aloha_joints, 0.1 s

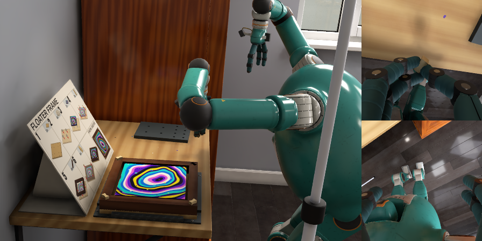R joints 146 83 -69 129 -42 101 5, 281 -177 283, 0 0 -100, -17 -99 0, 113, tips 0 -65 145, 12 64 147, -12 65 146. L joints 99 68 -56 124 -78 93 15, 404 137 98, -3 -10 -99, 44 -90 8, 0, tips 0 6 145, 12 -9 147, -12 -3 145. Torso joints 401. Base. Camera -13 1618 736, 29 -89 -36, -94 -33 5
[1.734, 1.185, -0.971, 2.156, -1.366, 1.630, 0.267, 0.00, 0.000, 0.006, 0.145, 0.012, -0.009, 0.147, -0.012, -0.003, 0.145, 2.553, 1.452, -1.208, 2.257, -0.727, 1.763, 0.088, 0.89, 0.000, -0.065, 0.145, 0.012, 0.064, 0.147, -0.012, 0.065, 0.146, 0.401, 0.000, 0.000, 0.000]

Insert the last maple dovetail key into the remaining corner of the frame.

[1.650, 1.419, -0.929, 2.223, -1.285, 1.580, -0.044, 0.00, 0.000, -0.004, 0.140, 0.012, 0.006, 0.140, -0.012, 0.001, 0.143, 2.557, 1.451, -1.206, 2.255, -0.724, 1.767, 0.090, 0.89, 0.000, -0.065, 0.145, 0.012, 0.064, 0.147, -0.012, 0.065, 0.146, 0.400, 0.000, 0.000, 0.000]
